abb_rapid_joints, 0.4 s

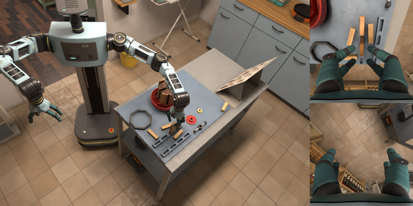R joints 115 23 -102 67 -68 97 133, 553 -133 342, 0 0 -100, 0 100 0, 112, tips 19 -66 131, 19 66 131, -19 66 131, -19 -66 131. L joints 71 62 -61 56 -104 95 26, 512 545 173, -1 0 -100, 82 57 0, 26, tips 19 21 131, 19 -21 131, -19 -21 131, -19 21 131. Torso joints 722. Base. Camera 1187 241 1285, -58 14 -80, 12 99 9
T_ROB_R: MoveAbsJ [114.9,23.2,-102.3,66.9,-68.3,96.9,132.7], vmax, fine, tool0;
T_ROB_R: g_MoveTo 111.7;
T_ROB_R: Set_thumb [18.6,-65.8,131.2];
T_ROB_R: Set_index [18.6,65.7,131.2];
T_ROB_R: Set_middle [-18.6,65.7,131.2];
T_ROB_R: Set_ring [-18.6,-65.7,131.2];
T_ROB_L: MoveAbsJ [71.3,62.4,-61.2,55.8,-104.0,95.2,25.6], vmax, fine, tool0;
T_ROB_L: g_MoveTo 26.3;
T_ROB_L: Set_thumb [18.6,21.1,130.8];
T_ROB_L: Set_index [18.6,-21.4,131.0];
T_ROB_L: Set_middle [-18.6,-21.1,130.8];
T_ROB_L: Set_ring [-18.6,20.8,130.7];
Set_torso [722.5];
Set_base [0.0,0.0,0.0];

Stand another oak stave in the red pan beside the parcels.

T_ROB_R: MoveAbsJ [114.9,23.1,-102.3,66.8,-68.3,96.9,132.6], vmax, fine, tool0;
T_ROB_L: MoveAbsJ [68.5,62.0,-61.6,55.4,-103.6,91.9,25.6], vmax, fine, tool0;
T_ROB_L: g_MoveTo 26.5;
T_ROB_L: Set_thumb [18.5,21.1,130.9];
T_ROB_L: Set_index [18.6,-20.9,131.0];
T_ROB_L: Set_middle [-18.6,-21.8,130.7];
T_ROB_L: Set_ring [-18.6,20.7,130.7];
Set_base [0.1,0.3,0.0];
